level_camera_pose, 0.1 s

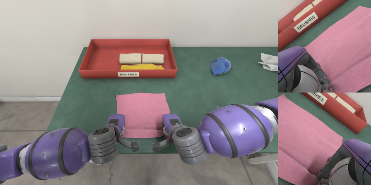R 113 529 179, 0 100 -1, 0 1 100, 0, tips 16 40 124, 22 51 125, 4 47 125, -13 47 122. L -77 531 179, 0 100 0, 0 0 -100, 0, tips 19 -44 122, 19 -55 125, 5 -43 123, -13 -47 121. Base. Head 0 54. Camera 549, 0 81 59, 100 0 0
R528632295500600499500501600000t500500500i500500500m500500500r500500500 L481633295500600500500500400000t500500500i500500500m500500500r500500500 B500500500 E500500

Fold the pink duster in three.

R528633295500600500500500600000t505535480i497478488m502488493 Lt502469481i500521490m500506496 E499500
